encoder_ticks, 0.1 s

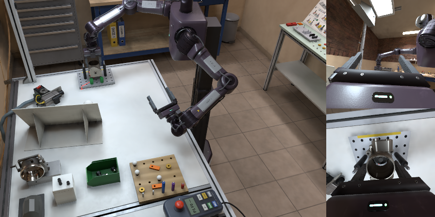R joints 96 10 -125 48 -66 27 32, 636 -152 129, 0 1 -100, -98 -20 -1, 79. L joints 121 140 -133 96 -39 101 -145, 251 445 318, 45 -69 57, -84 -55 0, 110. Torso joints 860. Base. Camera 389 1670 1282, -10 -75 -65, -99 11 3
3137,2156,622,2598,1299,2351,2408,79,3420,3645,536,3139,1603,3200,393,110,860,0,0,2048

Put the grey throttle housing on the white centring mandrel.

3130,2154,621,2593,1303,2349,2408,70,3419,3644,535,3139,1604,3201,393,110,860,0,0,2048
